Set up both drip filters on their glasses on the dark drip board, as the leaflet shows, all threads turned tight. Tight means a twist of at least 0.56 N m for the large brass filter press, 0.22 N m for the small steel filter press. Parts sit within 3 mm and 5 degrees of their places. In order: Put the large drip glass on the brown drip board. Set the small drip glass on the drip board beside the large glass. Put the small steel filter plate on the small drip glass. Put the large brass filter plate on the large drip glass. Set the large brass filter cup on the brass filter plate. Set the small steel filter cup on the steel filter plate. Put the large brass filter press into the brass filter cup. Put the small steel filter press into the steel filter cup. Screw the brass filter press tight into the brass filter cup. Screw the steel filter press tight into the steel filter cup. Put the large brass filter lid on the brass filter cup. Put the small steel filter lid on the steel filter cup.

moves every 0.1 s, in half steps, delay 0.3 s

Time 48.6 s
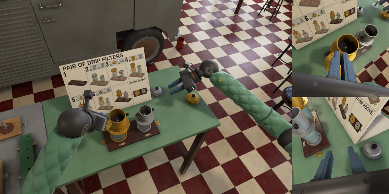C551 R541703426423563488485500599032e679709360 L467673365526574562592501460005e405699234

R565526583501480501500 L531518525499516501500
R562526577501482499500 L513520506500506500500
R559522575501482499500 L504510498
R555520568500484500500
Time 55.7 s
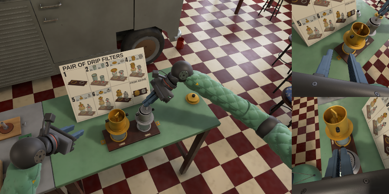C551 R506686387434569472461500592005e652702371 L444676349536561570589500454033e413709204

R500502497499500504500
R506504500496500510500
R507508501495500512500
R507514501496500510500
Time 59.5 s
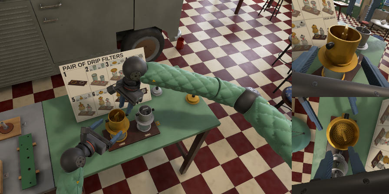C551 R484683378484598489427496568033e615669383 L472699367553526581584501445094e444742210

R488492492508494491500e466452496
R497496497e479474497
Re487496496
hold
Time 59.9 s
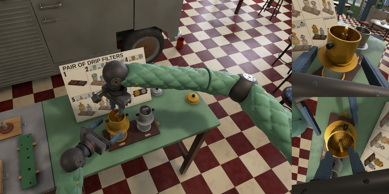C551 R477682375498600499420499561033e603650383 L472699367553526581584501445094e443742210

hold
R501496496500500500500
hold
hold
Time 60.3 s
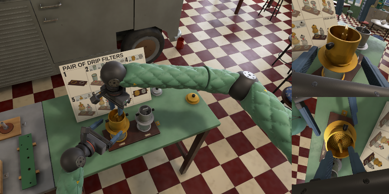C551 R477682375499600500420499560033e602647383 L472699367553526581584501445094e443742210

R501496499
hold
R503496497
hold
R503496497
R501502499 L506498503
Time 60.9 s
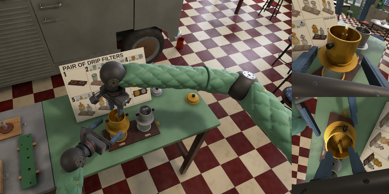C551 R477682375499600500420499560033e602647383 L472699367553526581584501445094e443742210

R501510499 L511502512
R504522498 L520506526
R506532500 L530508538499500499500
R506534500 L530508538e515516549
R504526498 L523506528
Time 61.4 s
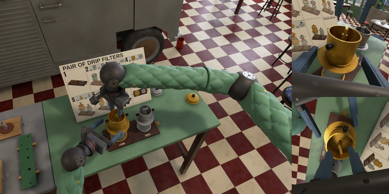C551 R477683374499600500420499560033e602647383 L473700368553526581584501445094e444742211

R503516497 L515502516
hold
hold
R503496500500498500467 L503496497500500500463
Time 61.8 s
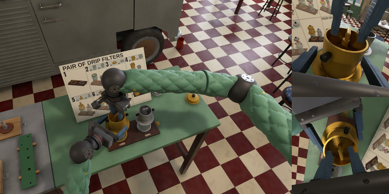C551 R477691375499600500420500560033e603651383 L478702376553526581584500445094e446745219

R503496500
hold
hold
hold
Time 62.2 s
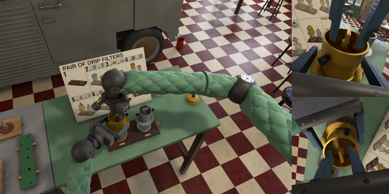C551 R477691375499600500420499560033e603651383 L478702377553526581584500445094e446745220

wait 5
R503496500
hold
hold
R504496498500546500500
R504496498500592500500
R503496500500610500500
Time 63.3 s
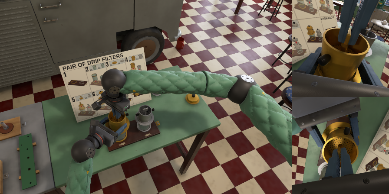C551 R477691375500600500420500560005e603651383 L479702377553526581584499445072e446745220

R503496500500608500500e488526492
R503496500500610500500
R504496498500612500500
R504496498500610500500
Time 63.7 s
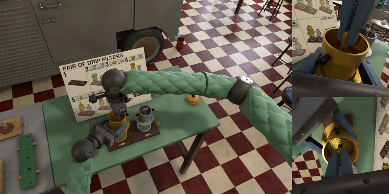C551 R477691375500600500461500592005e602653383 L479702377553526581584499445072e446745220

R503496497500610500500e485530489
R501496499500610500500
R503496500500610500500
R503496500500610500500
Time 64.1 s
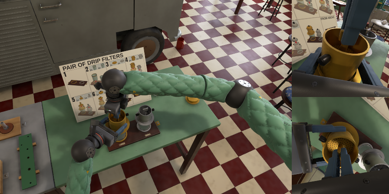C551 R477691375500600500542500591005e602658382 L479702377553527581584500445072e446745220

R504496498500610500500e485532487
R504496498500612500500
R503496500500610500500
R503496500500610500500
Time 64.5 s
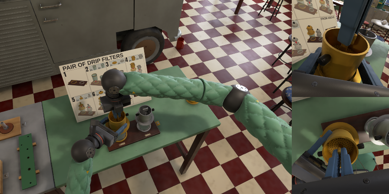C551 R477691375500600500595500532005e600664380 L479702377553526581584499445072e446745220

R501496499500610500500e481536483
R501496499500608500500
R504496498500602500500
R504496498500566500500
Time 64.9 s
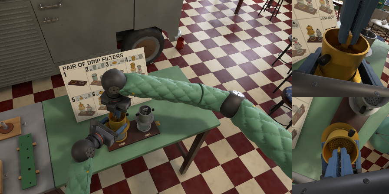C551 R477692375500600500587500450005e599670378 L479702377553526581584499445072e446745220

R504496498500524500500
hold
hold
R501496499500500500528
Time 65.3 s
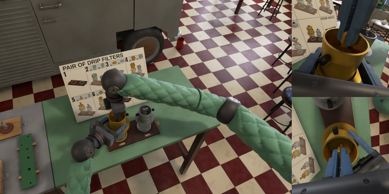C551 R477692375500600500537500407005e597677375 L479702377553526581584499445072e446745220

hold
hold
hold
hold
hold
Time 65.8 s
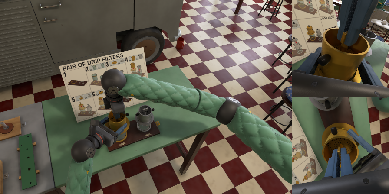C551 R477692375500600500535500406013e596677375 L479702377553526581584499445072e446745220

R504496498500492500500
R504496498500454500500
R503496497500412500500e502474510
R501496499501392501500
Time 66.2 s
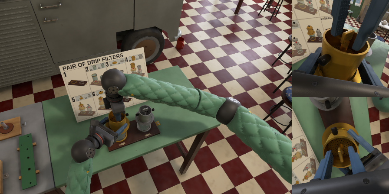C551 R477691375500600500535500407033e596677375 L479702377553526581584499445072e447745220

R501498499500390500500
R503496500500388500500
R504496498499390501500e502474507
R503496497499390501500
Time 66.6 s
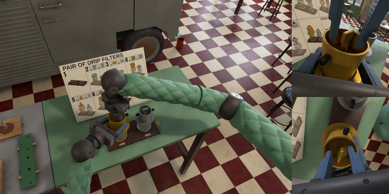C551 R477691375500600500584500446033e598672377 L479702377553526581584499445072e446745220

R503496497500388500500
R501496499500390500500
R503496500500392500500e497482503
R503496500499390501500
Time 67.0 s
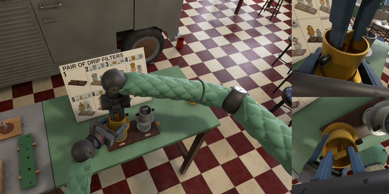C551 R477691375500600500596500527033e600665379 L479702377553526581584499445072e447745220

R503498497499388501500
R504496498501392501500
R503496497501388501500
R501496499500390500500e494486500
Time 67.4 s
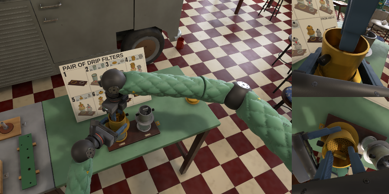C551 R477692375500600500546500589033e601659381 L479702377553526581584499445072e447745220

R501496499500392500500
R503496497500390500500
R504496498500390500500
R503496500500390500500e493492499
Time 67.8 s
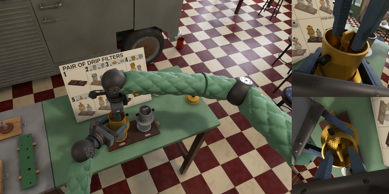C551 R477692375500600500466500594033e602654382 L479702377553526581584499445072e447745220

R501496499500388500500
R503496497500390500500
R503496497500390500500
R503498500500390500500
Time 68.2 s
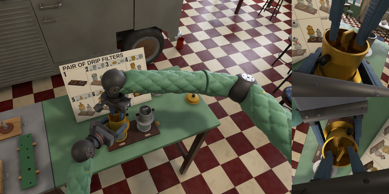C551 R477691375500600500408500538033e603650383 L479702377553526581584499445072e447745220

R503496500500390500500e489496498
R503496500500390500500
R503496497500390500500
R503496497500392500500
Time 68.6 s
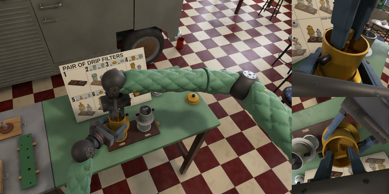C551 R477692375500600500409500458033e603646384 L479702377553526581584499445072e447745220

R503498497500398500500
R503498500500434500500
R503496500500478500500
hold
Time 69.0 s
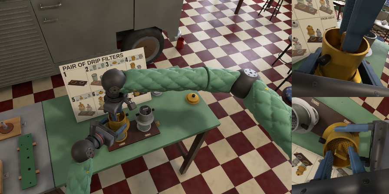C551 R477692375500600500469500405033e603644384 L479702377553526581584499445072e446745220

R503496497500500500467
hold
hold
hold
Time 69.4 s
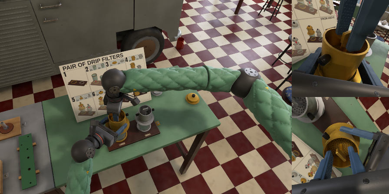C551 R477692375500600500488500401033e603643384 L479702377553526581584499445072e446745220

hold
hold
R503496500500508500500
R503496500500546500500
